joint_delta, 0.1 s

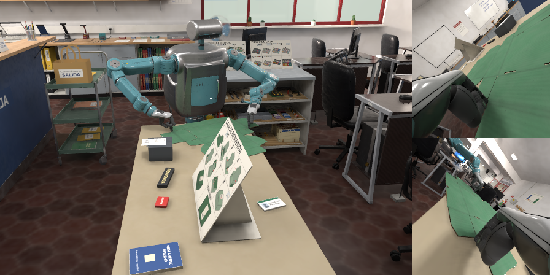R joints 87 103 -112 122 154 -21 -97, 370 -343 11, 22 24 -94, 63 71 33, 0, tips 21 44 80, 17 48 124, 6 44 75. L joints 66 41 -72 107 41 -41 27, 558 68 12, 19 -19 -96, -70 66 -27, 0, tips 21 -44 81, 17 -49 125, 6 -44 75. Torso joints 204. Base. Camera 2019 -1055 715, -80 46 -39, 50 87 0

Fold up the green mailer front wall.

R527520465525443462510500t500501500i499506501m500500501 L506439511437461476530500t500500500i500497501m501500500 B500500500
